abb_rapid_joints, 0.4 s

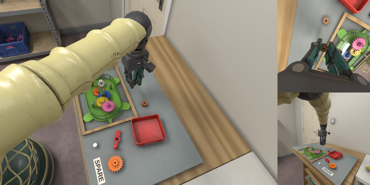R joints 125 29 50 79 -56 -77 -55, 875 -200 103, 0 0 -100, -100 0 0, 21. Torso joints 462. Camera 668 -559 594, 32 49 -81, 88 -48 6
MoveAbsJ [124.6,28.9,50.0,78.5,-55.7,-77.5,-55.2], vmax, fine, tool0;
g_MoveTo 21.1;
Set_torso [461.5];

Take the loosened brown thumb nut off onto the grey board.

MoveAbsJ [125.3,25.8,42.9,75.7,-50.9,-73.0,-16.2], vmax, fine, tool0;
g_MoveTo 0.0;
